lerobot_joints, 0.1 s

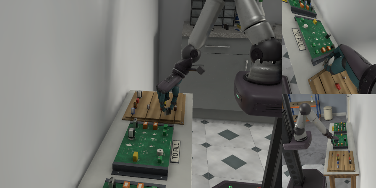R joints 48 38 46 133 -28 -8 -23, 418 57 75, 0 3 -100, 79 61 2, 11, tips 15 29 124, 15 64 126, 7 45 63, -10 42 56, -22 42 51. Torso joints 643. Base. Camera 347 1111 586, 15 -91 -39, -99 -17 -1
{"j1.pos": 47.5, "j2.pos": 38.4, "j3.pos": 45.7, "j4.pos": 133.2, "j5.pos": -28.3, "j6.pos": -7.6, "j7.pos": -23.0, "grip.pos": 12, "thumb_x.pos": 14.8, "thumb_y.pos": 28.6, "thumb_z.pos": 124.2, "index_x.pos": 15.1, "index_y.pos": 64.2, "index_z.pos": 125.6, "middle_x.pos": 6.8, "middle_y.pos": 45.3, "middle_z.pos": 62.5, "ring_x.pos": -10.3, "ring_y.pos": 42.0, "ring_z.pos": 56.1, "little_x.pos": -21.8, "little_y.pos": 41.6, "little_z.pos": 50.9, "t1.pos": 642.9, "forward.pos": 0.0, "left.pos": 0.0, "turn_left.pos": 0.0}

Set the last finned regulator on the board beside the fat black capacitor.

{"j1.pos": 21.8, "j2.pos": 30.4, "j3.pos": 29.2, "j4.pos": 135.4, "j5.pos": 5.9, "j6.pos": -20.0, "j7.pos": -25.2, "grip.pos": 0, "thumb_x.pos": 16.0, "thumb_y.pos": 44.0, "thumb_z.pos": 120.1, "index_x.pos": 17.5, "index_y.pos": 49.0, "index_z.pos": 121.1, "middle_x.pos": 6.8, "middle_y.pos": 44.4, "middle_z.pos": 63.0, "ring_x.pos": -10.5, "ring_y.pos": 42.2, "ring_z.pos": 56.0, "little_x.pos": -21.1, "little_y.pos": 40.8, "little_z.pos": 51.4, "t1.pos": 643.0, "forward.pos": -0.1, "left.pos": 0.0, "turn_left.pos": 0.0}
